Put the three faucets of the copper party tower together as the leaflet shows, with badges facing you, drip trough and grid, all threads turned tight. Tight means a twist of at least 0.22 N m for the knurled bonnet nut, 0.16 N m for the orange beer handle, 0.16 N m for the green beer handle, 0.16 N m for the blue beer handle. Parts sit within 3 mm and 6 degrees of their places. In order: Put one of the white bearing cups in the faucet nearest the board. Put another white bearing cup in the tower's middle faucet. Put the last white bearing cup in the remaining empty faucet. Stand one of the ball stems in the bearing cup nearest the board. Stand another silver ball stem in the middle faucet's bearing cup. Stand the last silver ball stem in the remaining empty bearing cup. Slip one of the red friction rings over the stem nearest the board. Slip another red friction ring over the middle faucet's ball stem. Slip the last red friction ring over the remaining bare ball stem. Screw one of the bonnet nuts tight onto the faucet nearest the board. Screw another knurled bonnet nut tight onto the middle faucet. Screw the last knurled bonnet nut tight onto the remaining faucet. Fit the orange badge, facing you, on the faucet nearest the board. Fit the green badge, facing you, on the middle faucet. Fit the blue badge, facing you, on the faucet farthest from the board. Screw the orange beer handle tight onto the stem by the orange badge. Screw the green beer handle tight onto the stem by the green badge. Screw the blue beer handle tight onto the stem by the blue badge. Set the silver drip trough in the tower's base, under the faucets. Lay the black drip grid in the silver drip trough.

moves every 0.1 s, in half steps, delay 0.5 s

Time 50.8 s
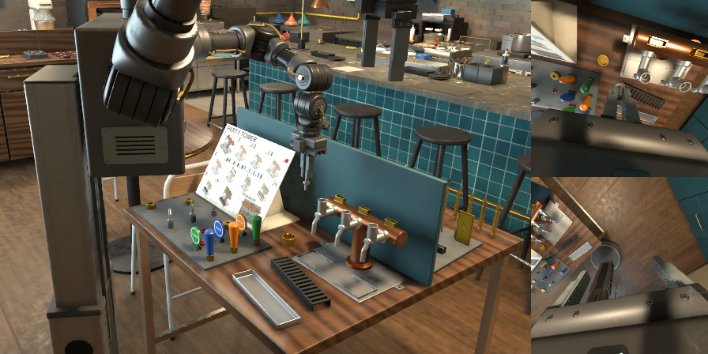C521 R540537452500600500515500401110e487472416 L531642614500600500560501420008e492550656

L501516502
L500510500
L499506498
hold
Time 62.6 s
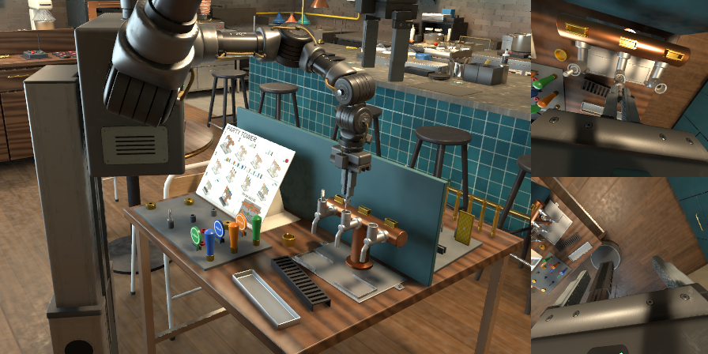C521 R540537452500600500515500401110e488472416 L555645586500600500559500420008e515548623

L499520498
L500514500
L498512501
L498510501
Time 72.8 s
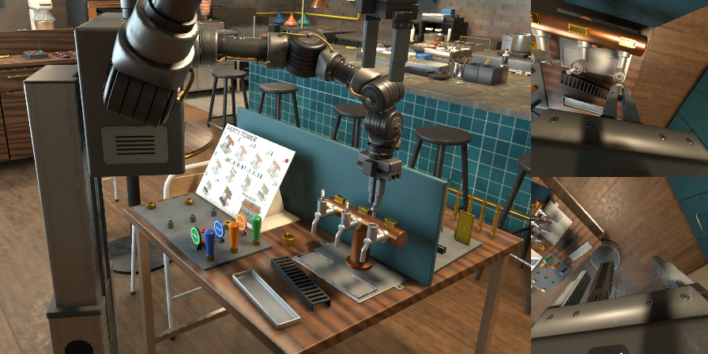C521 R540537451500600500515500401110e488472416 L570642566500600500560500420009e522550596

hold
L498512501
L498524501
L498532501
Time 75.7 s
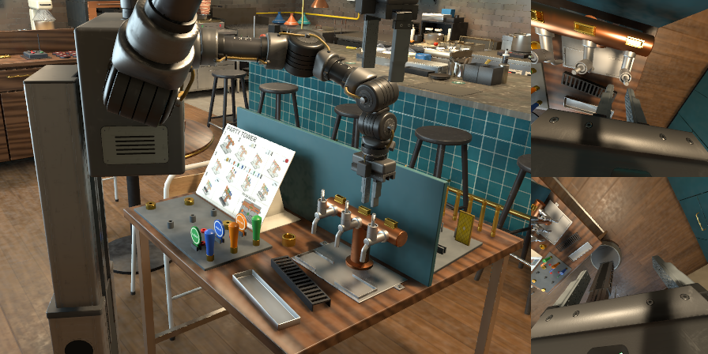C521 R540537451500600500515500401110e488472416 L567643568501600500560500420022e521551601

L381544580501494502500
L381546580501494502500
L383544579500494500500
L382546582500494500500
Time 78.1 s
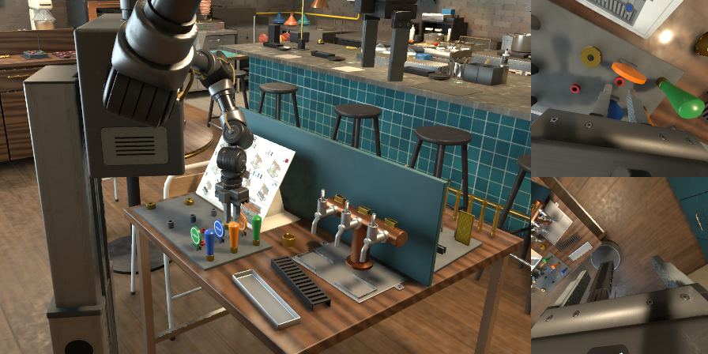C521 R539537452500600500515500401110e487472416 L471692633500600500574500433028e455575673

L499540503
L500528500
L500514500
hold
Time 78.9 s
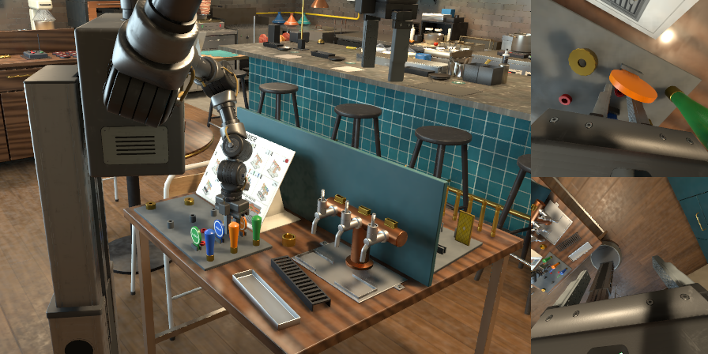C521 R540537452500600500515500401110e487472416 L471703633500600500574500433028e458582669

hold
hold
hold
L500478500
L500454500
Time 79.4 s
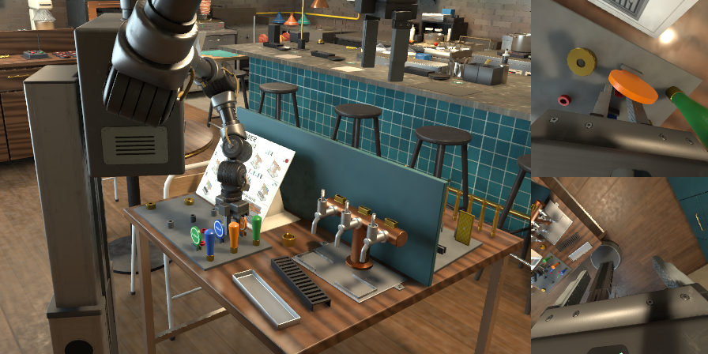C521 R539537452500600500515500401110e487472416 L471703633500600500574500433027e458582669

L504428499
L509410495
L520388491500502500500e495432523
L532374487500504500500e504428518
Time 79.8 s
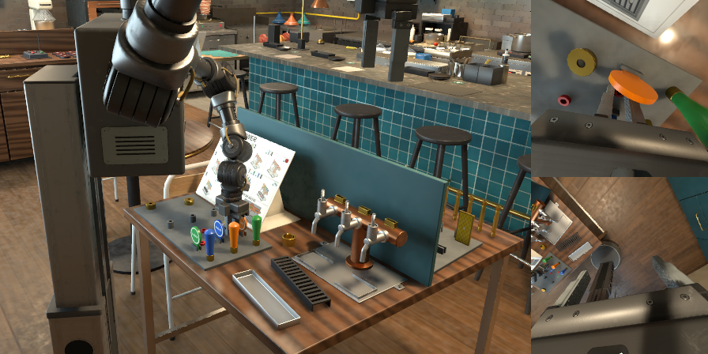C521 R539537452500600500515500401110e487472416 L472703633500600500574500433019e458582669

L549372482501504502500e523434507
L563378475501506502500e542438499
L580388469501506502500
L594398464501508502500
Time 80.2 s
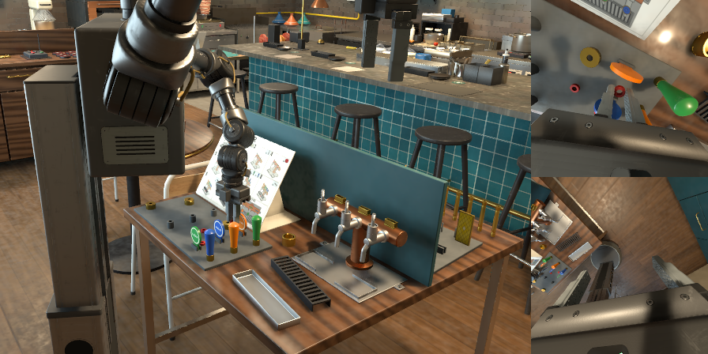C521 R539537452500600500515500401110e487472416 L473688633501600500574500433019e455574673

L604414459501508502500
L613426454501510502500
L619440452500510500500e599456442
L625450450500510500500
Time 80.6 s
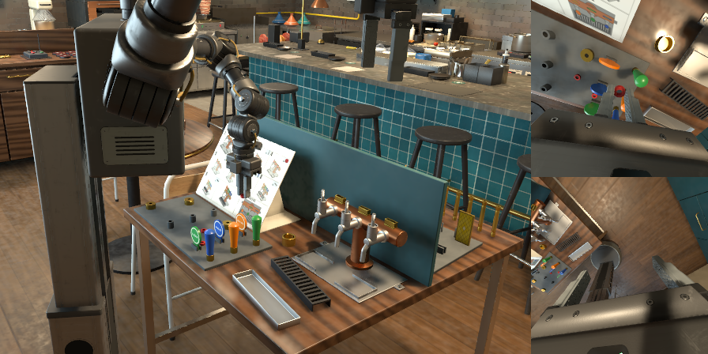C521 R539537452500600500515500401110e487472416 L483663629501600500572499430019e458561675

L625462450500510500500
L621474451500510500500
L608484458499508498500
L592494465499506498500
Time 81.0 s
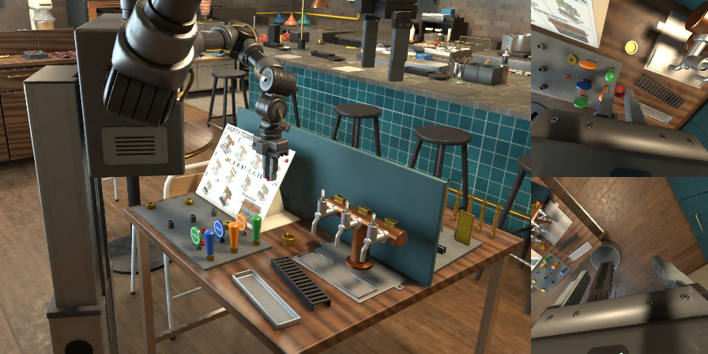C521 R539537452500600500515500401110e487472416 L504646621500600500567500426019e475551669

L564510477499504498500
L537526485
L515530495500502500500
L504526499
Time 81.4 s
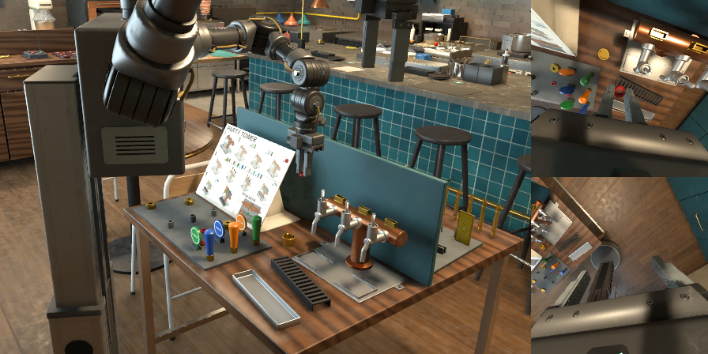C521 R540537452500600500515500401110e487472416 L528639611499600500562500422019e493545655

L498516501
L498512501
hold
L500504500
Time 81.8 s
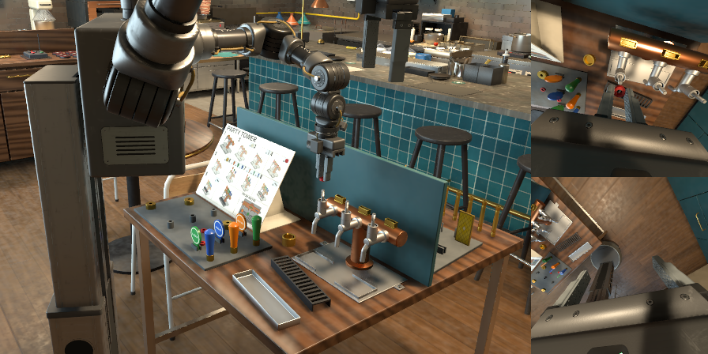C521 R540537451500600500515500401110e487472416 L540642606500600500560500420019e501547646

hold
hold
hold
L500504500
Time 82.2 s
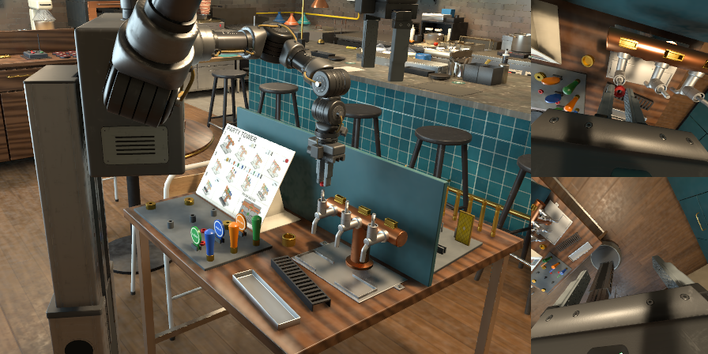C521 R540537452500600500515500401110e487472416 L540645606500600500560500420019e502549645

L500510500
L498512501
L498512501
L500512500
L500512500
hold
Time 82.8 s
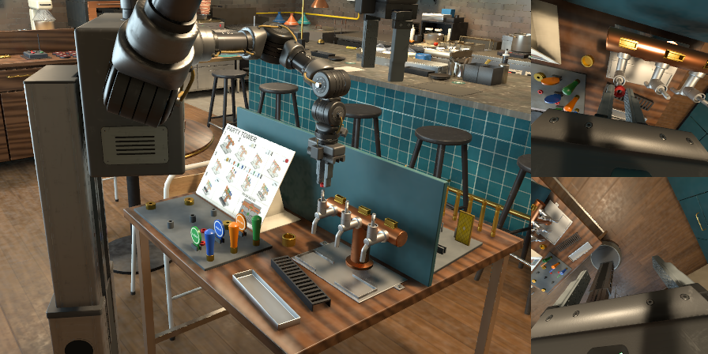C521 R540537452500600500515500401110e487472416 L540646606500600500560500420019e502550645

hold
hold
L500510500e501500497
L500522500e503506495
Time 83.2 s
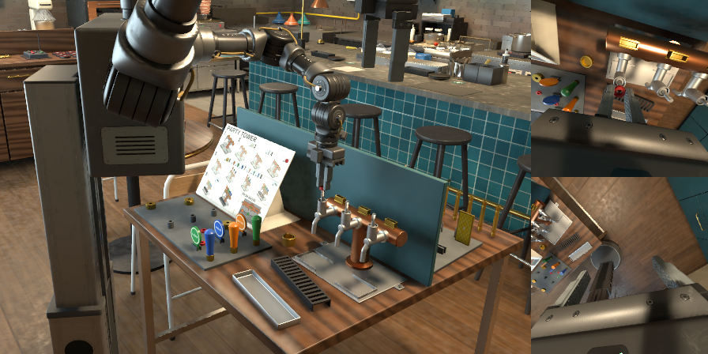C521 R540537452500600500515500401110e487472416 L540648606500600500560500420019e502551644

L500530500
L500530500
L500524500
L499516498
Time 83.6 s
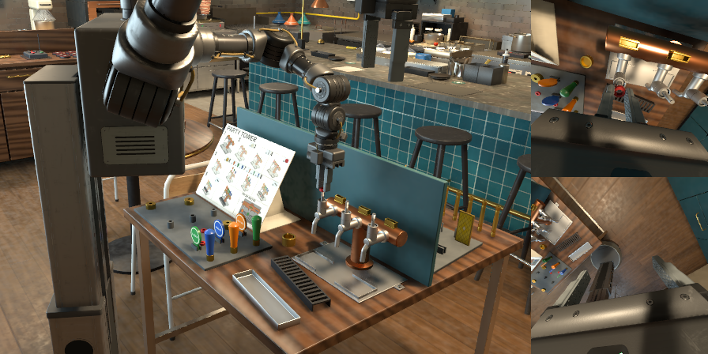C521 R540537452500600500515500401110e487472416 L540649606500600500560500420019e502552644

L499508498
L500506500
L498504501
hold
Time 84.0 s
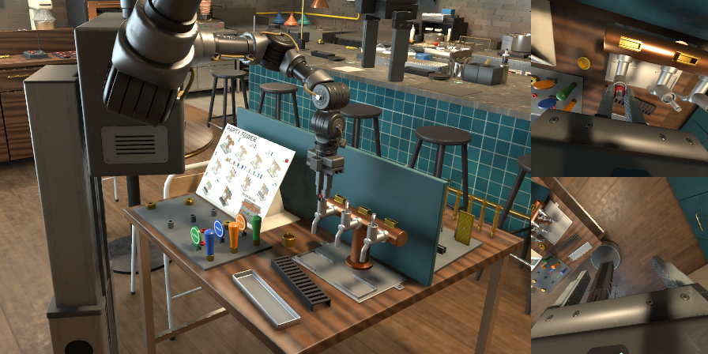C521 R540537452500600500515500401110e488472416 L540655606499600500560500420019e503554643

hold
L500500500
hold
L500500500500500500510
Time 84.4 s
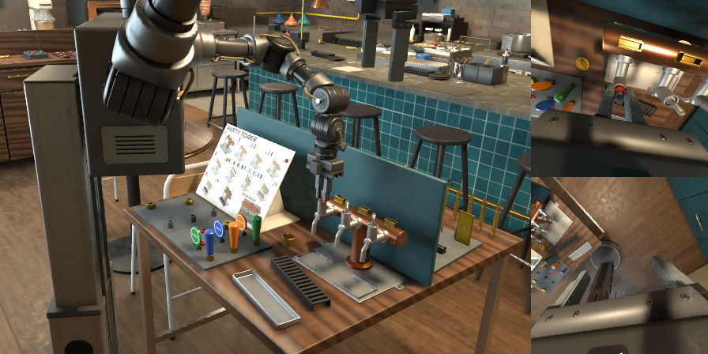C521 R539537452500600500515500401110e488472416 L540657606500600500560500420019e503556643

L500500500500500500509
hold
hold
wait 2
L500488500
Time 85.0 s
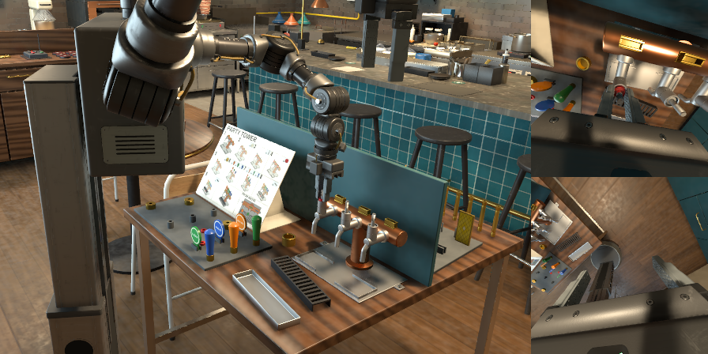C521 R539537452500600500515500401110e488472416 L540657606500600500560500420019e503556643

L500468500
L496452501
L491450503
L472464510
L449484519
L422506530
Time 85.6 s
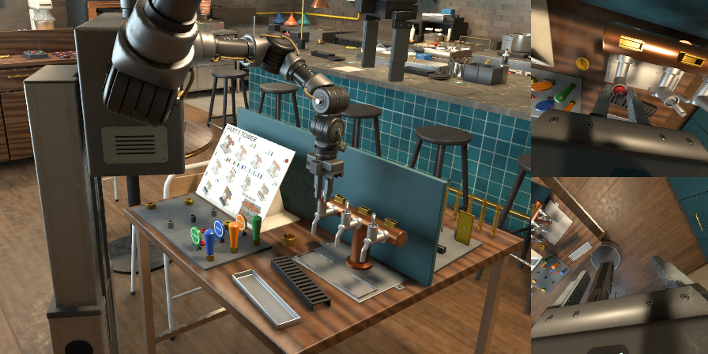C521 R540537452500600500515500401110e488472416 L540657606500600500560500420028e503556643

L398518542500500500500
L381528548e426514569
L375536548e419520567
L374544546e415524562
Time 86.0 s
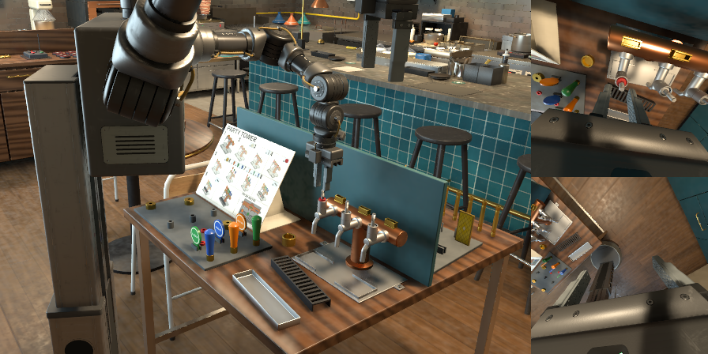C521 R540537451500600500515500401110e488472416 L538648607500600500560500420028e501550646

L372552547
L377560548
L379562547
L377562548
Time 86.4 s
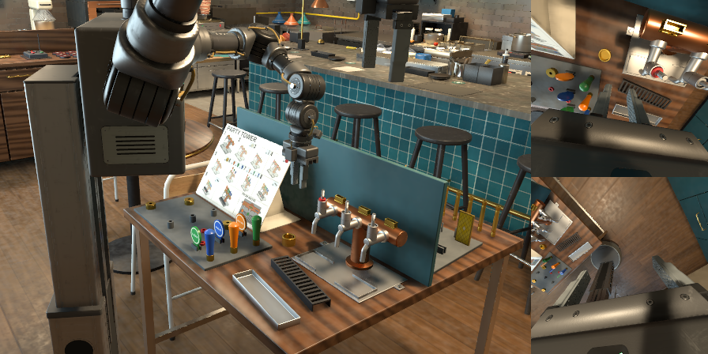C521 R540537452500600500515500401110e488472416 L519651614500600500560500420028e489552658

L377560548
L377562548
L377562548
L386558544
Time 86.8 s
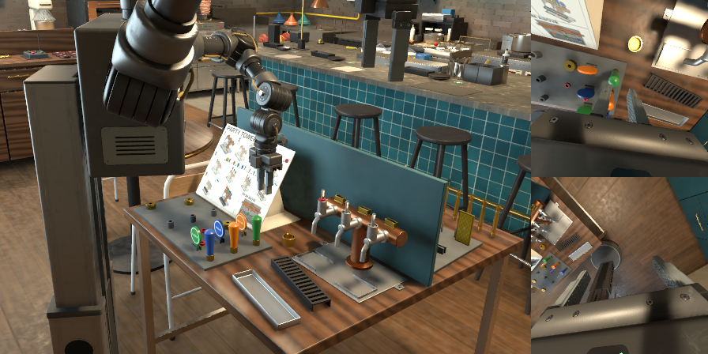C521 R539537452500600500515500401110e487472416 L494661624500600500560500420028e471558670

L397556539
L425556529e448514503
L457556516e480526496
L484546508
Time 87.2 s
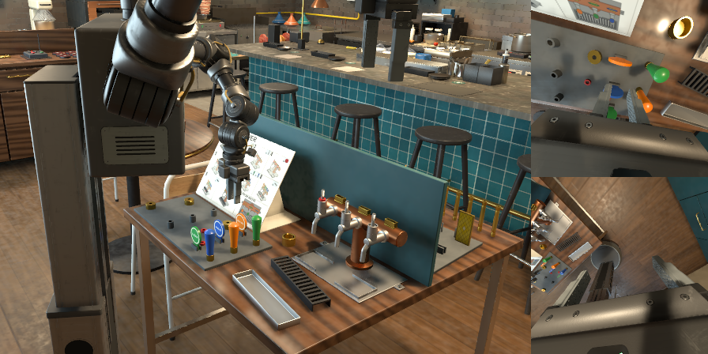C521 R539537452500600500515500401110e487472416 L470673633500600500560500420028e449564677

L498530501
L501514497
hold
hold
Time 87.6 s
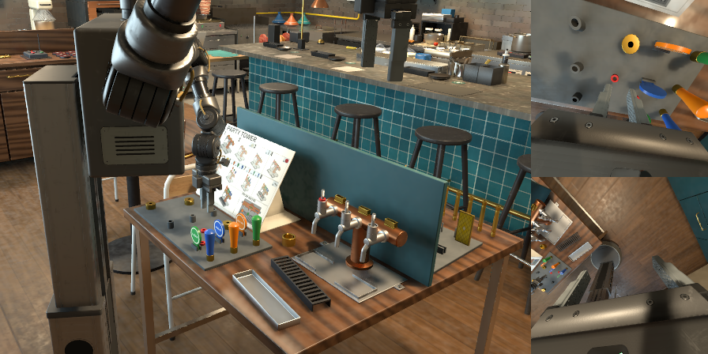C521 R539537452500600500515500401110e487472416 L449685641500600500560500420028e433566679

hold
hold
L502514499
L501530497
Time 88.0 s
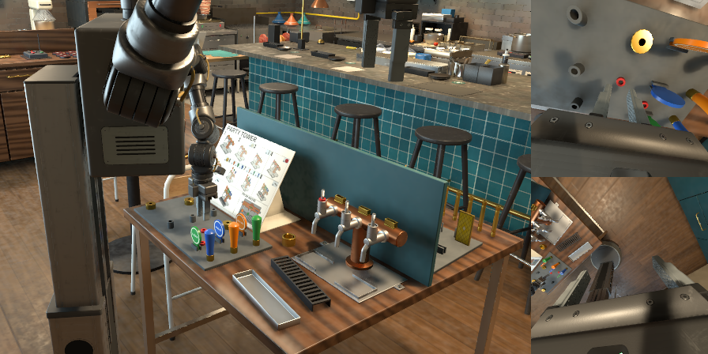C521 R540537452500600500515500401110e487472416 L447692642500600500560500420028e434570678

L501542496
L499546496
L500540500
L500528500
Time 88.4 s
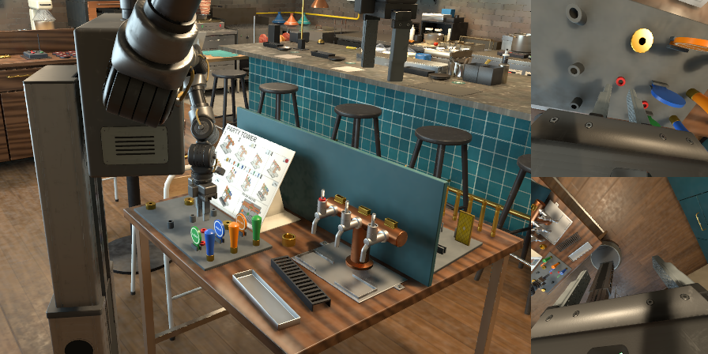C521 R539537452500600500515500401110e487472416 L447692642500600500560500420028e434570678

L500514500
hold
hold
L500500500500500500487
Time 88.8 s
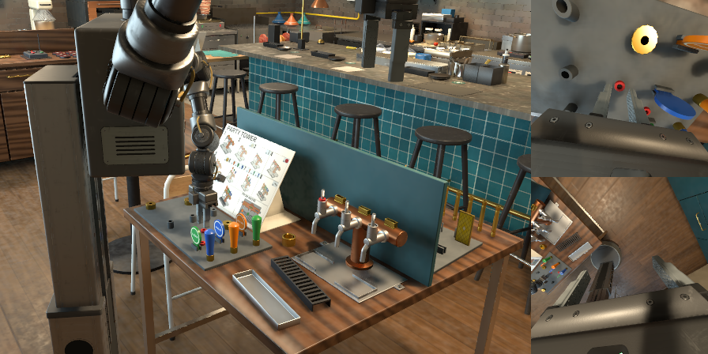C521 R540537452500600500515500401110e487472416 L447699641500600500560500420028e437576676

L500500500
hold
hold
hold
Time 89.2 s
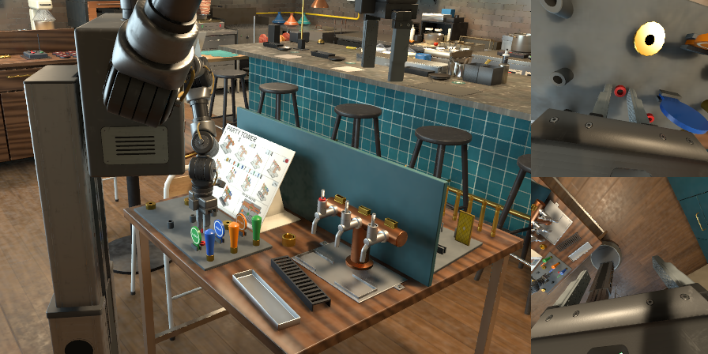C521 R539537452500600500515500401110e487472416 L447703642500600500560500420028e439579675

L500500500500500500495
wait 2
L502478499
L503454497
L513426494
L527410485
L554404471
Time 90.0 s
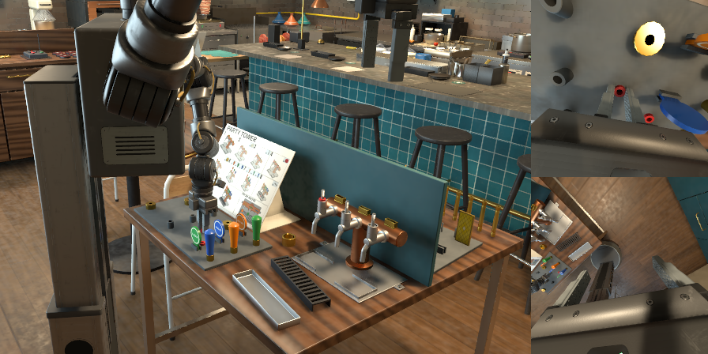C521 R539537452500600500515500401110e487472416 L447703642500600500560500420019e439579675

L583408458
L608424445e585492490
L619440439e617502478
L626446437e632502466
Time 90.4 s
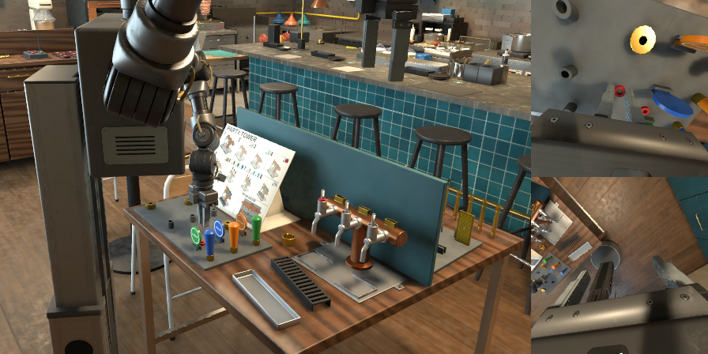C521 R540537452500600500515500401110e487472416 L448695641500600500560500420019e436573677

L625448437e631498456
L622450436e627490451
L622450436e624482442
L622448436e614474439
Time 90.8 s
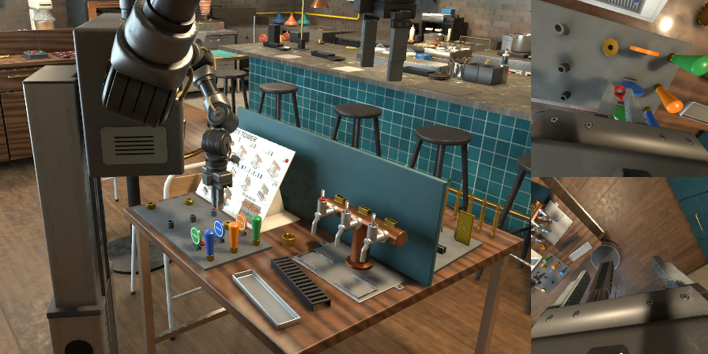C521 R539537452500600500515500401110e487472416 L462677633500600500560499420019e442567678

L622448436
L622448436
L622448436
L622448436e584458423
